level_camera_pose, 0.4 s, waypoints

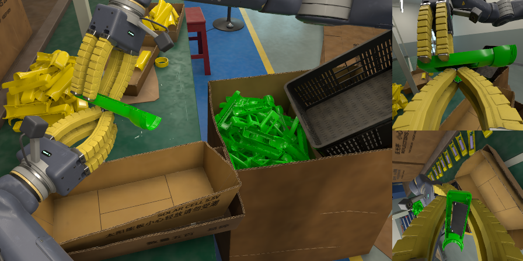R -183 349 472, -36 73 -58, 37 68 63, 40. L -162 379 450, 52 -3 86, 86 2 -52, 0. Camera 1453, 0 67 74, 100 0 0
R454587368464573442537568563040 L460595363552497586586502448000

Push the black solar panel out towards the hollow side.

R454589368463574444539567563030 L452596351552499586586502448040
